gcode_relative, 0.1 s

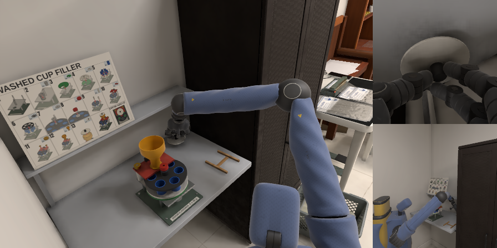R 855 194 58, 51 11 -85, 11 98 19, 4, tips 0 -14 176, 15 21 178, -15 4 175. Base. Camera -269 180 838, 84 -3 -54, -10 -99 -10

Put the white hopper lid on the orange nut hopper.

G91 G1 X-23.2 Y-2.8 Z3.7 A-0.1 B0.2 C1.8 S0.0
M100 (thumb) 0.0 2.0 0.0
M100 (index) 0.0 -1.0 0.0
M100 (middle) 0.0 -1.3 0.7
